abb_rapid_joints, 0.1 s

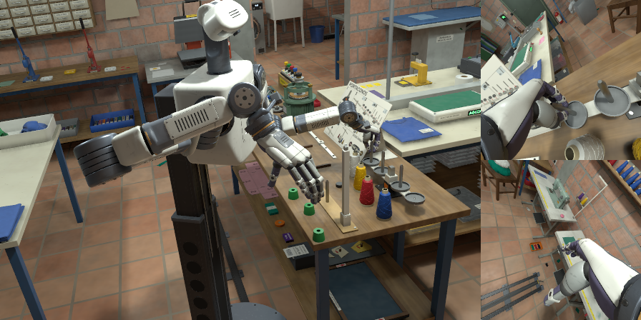R joints 65 110 -39 135 -92 78 -132, 358 -420 476, 0 0 -100, 96 -29 0, 96, tips 15 -12 123, 21 106 124, 4 106 125, -13 107 122, -28 104 102. L joints -2 35 17 97 14 -69 31, 479 552 117, 2 4 -100, -77 -64 -4, 4, tips 16 -36 124, 24 -56 126, 6 -54 125, -10 -43 56, -22 -42 51. Torso joints 831. Base. Camera 549 -1262 976, -31 84 -44, 95 30 -10
T_ROB_R: MoveAbsJ [65.4,110.0,-38.9,134.7,-91.6,78.3,-132.0], vmax, fine, tool0;
T_ROB_R: g_MoveTo 96.0;
T_ROB_R: Set_thumb [15.0,-12.0,123.1];
T_ROB_R: Set_index [21.1,105.7,124.2];
T_ROB_R: Set_middle [4.0,106.3,125.3];
T_ROB_R: Set_ring [-12.5,106.7,121.6];
T_ROB_R: Set_little [-28.1,104.4,102.2];
T_ROB_L: MoveAbsJ [-2.4,34.5,16.8,96.8,14.0,-69.1,31.2], vmax, fine, tool0;
T_ROB_L: g_MoveTo 3.7;
T_ROB_L: Set_thumb [15.9,-36.3,124.1];
T_ROB_L: Set_index [24.4,-55.7,125.8];
T_ROB_L: Set_middle [6.4,-54.4,125.2];
T_ROB_L: Set_ring [-10.5,-43.3,55.7];
T_ROB_L: Set_little [-21.9,-42.0,51.2];
Set_torso [830.7];
Set_base [0.0,0.0,0.0];

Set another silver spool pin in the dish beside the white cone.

T_ROB_R: MoveAbsJ [65.3,109.9,-38.9,134.6,-91.7,78.3,-132.0], vmax, fine, tool0;
T_ROB_R: Set_thumb [14.9,-12.0,123.1];
T_ROB_L: MoveAbsJ [-7.6,44.7,15.9,92.6,40.7,-57.0,4.4], vmax, fine, tool0;
T_ROB_L: g_MoveTo 0.0;
T_ROB_L: Set_thumb [17.0,-47.7,120.3];
T_ROB_L: Set_index [22.7,-48.8,123.8];
T_ROB_L: Set_middle [6.1,-49.5,123.0];
T_ROB_L: Set_ring [-10.7,-43.7,55.4];
T_ROB_L: Set_little [-21.1,-41.4,51.5];
Set_base [-0.1,0.1,0.0];
